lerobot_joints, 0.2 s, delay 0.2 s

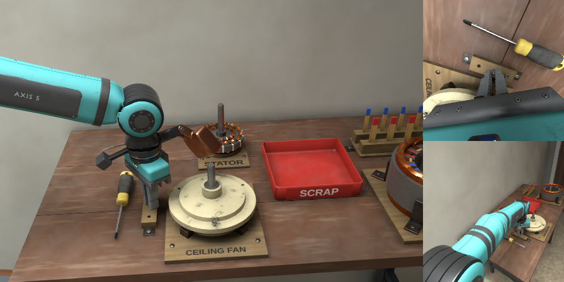R joints -31 -8 119 0 68 -24, 487 251 31, 0 0 -100, -81 58 0, 9. Camera 841 -394 639, -26 80 -53, 95 30 -3
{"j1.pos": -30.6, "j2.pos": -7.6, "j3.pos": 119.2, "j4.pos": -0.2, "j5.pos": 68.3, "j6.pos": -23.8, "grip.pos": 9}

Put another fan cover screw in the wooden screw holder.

{"j1.pos": -30.6, "j2.pos": -7.5, "j3.pos": 119.2, "j4.pos": -0.2, "j5.pos": 68.3, "j6.pos": -23.8, "grip.pos": 19}
